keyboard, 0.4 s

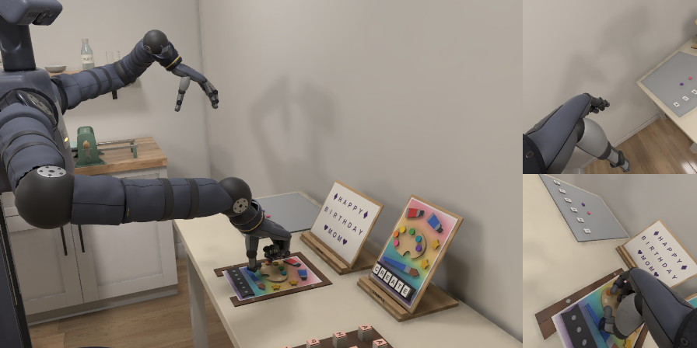R -8 487 910, 0 100 -1, 64 0 76, 13, tips 17 27 106, 17 66 108, 6 44 72, -10 41 63, -22 40 58. L -209 215 1455, 0 100 0, -95 0 -30, 96, tips 15 12 123, 21 -106 124, 4 -106 125, -13 -107 122, -28 -104 102. Camera 495, -1 29 96, 100 4 0

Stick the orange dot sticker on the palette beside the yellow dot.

R> f2 x1 middle 0 0 2 ring 0 0 2 little 0 0 1
